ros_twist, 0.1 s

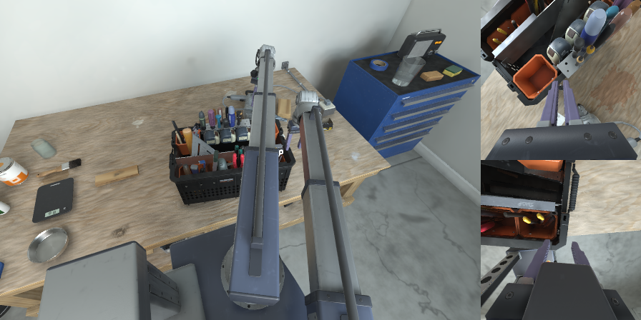R 409 592 305, 0 0 -100, 98 -18 0, 44. L 349 893 324, -30 -27 -91, -67 75 0, 9. Camera -15 75 999, 21 59 -78, 94 -33 0

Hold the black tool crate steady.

right_twist: {linear: {x: 0.011, y: -0.011, z: 0.000}, angular: {x: 0.04, y: -0.01, z: 0.04}}
right_gripper: {position: 0.044}
left_twist: {linear: {x: -0.102, y: -0.021, z: -0.001}, angular: {x: -0.01, y: 0.01, z: -0.32}}
left_gripper: {position: 0.006}
